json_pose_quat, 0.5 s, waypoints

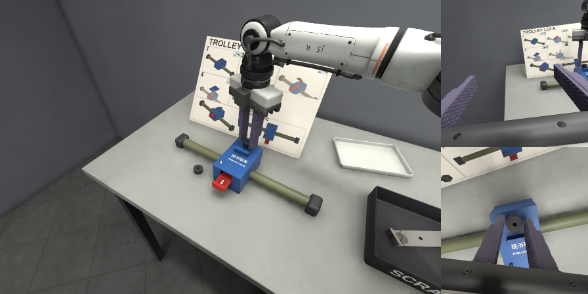R 564 -99 893, 0 0 -100, -85 -53 0, 33. L 426 414 1056, 81 -58 -7, -58 -81 3, 128. Base. Camera 153 -4 1253, 73 -3 -68, -5 -100 0
{"right": {"position": [0.564, -0.099, 0.893], "rotation": [0.000, 0.873, -0.487, 0.000], "gripper": 0.033}, "left": {"position": [0.426, 0.414, 1.056], "rotation": [0.218, 0.699, -0.214, 0.646], "gripper": 0.128}, "base": [0.000, 0.000, 0.000]}

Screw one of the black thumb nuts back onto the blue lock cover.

{"right": {"position": [0.565, -0.100, 0.900], "rotation": [0.000, 0.997, 0.076, 0.000]}, "left": {"position": [0.426, 0.414, 1.057]}}
